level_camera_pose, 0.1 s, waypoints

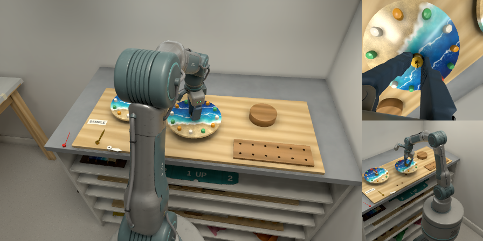R 11 704 756, -4 99 14, -27 -15 95, 25. Base. Camera 789, -4 71 71, 100 5 0
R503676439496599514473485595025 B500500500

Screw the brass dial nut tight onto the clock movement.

R504677439501599515501485599021 B501500500
